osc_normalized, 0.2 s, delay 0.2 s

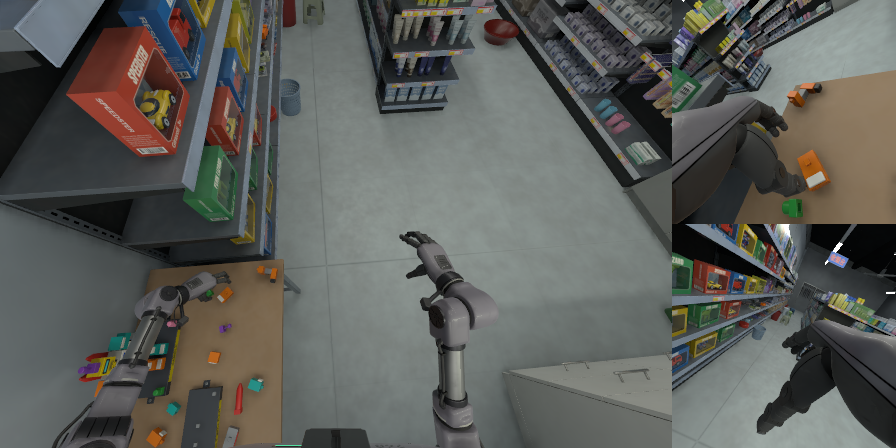R 403 -213 330, 31 29 -90, 93 8 35, 96, tips 15 -12 123, 26 105 124, 5 106 125, -16 106 122, -40 102 103. L 340 455 86, 1 -2 -100, -77 64 -2, 71, tips 15 -4 124, 24 -90 125, 5 -90 125, -11 -40 67, -27 -37 60. Base. Head 0 66. Camera 219 0 980, 41 0 -91, 0 -100 0

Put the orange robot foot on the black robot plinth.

[0.000, 0.000, 0.000, 0.000, 0.000, 0.000, -1.00, 0.000, 0.000, 0.000, 0.000, 0.000, 0.000, 0.000, 0.000, 0.000, 0.000, 0.000, 0.000, 0.000, 0.000, 0.000, -0.003, 0.002, -0.026, 0.000, 0.000, 0.000, -0.49, 0.000, 0.000, 0.000, 0.000, 0.000, 0.000, 0.000, 0.000, 0.000, 0.000, 0.000, 0.000, 0.000, 0.000, 0.000, 0.000, 0.000, 0.000, 0.000, 0.000]
